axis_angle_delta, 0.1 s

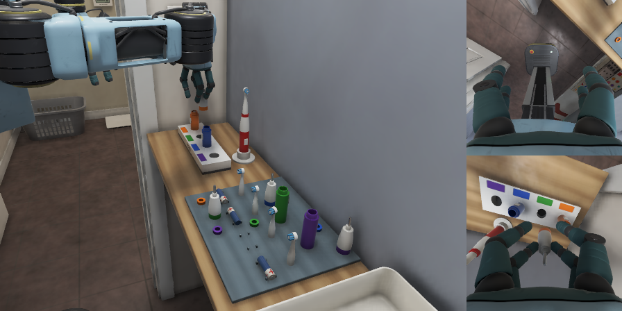R 576 -136 167, -1 -1 -100, 31 95 -1, 35, tips 19 -26 131, 19 26 131, -19 17 130, -19 -16 130. L 283 -35 278, 0 0 -100, 0 -100 0, 112, tips 19 66 131, 19 -66 131, -19 -66 131, -19 66 131. Base. Camera -175 -763 494, 73 48 -48, 56 -83 2

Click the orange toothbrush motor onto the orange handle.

right position: 1.5 4.5 -0.6; rotation: -0.02 -0.21 0.98 3.1; gripper: 3.5; thumb: 0.0 0.0 0.0; index: 0.0 0.0 0.0; middle: 0.0 -1.9 -0.8; ring: 0.0 1.9 -0.8
left position: 0.0 0.1 0.0; rotation: -1.00 -0.01 -0.08 0.1
base: 0.0 0.0 0.0
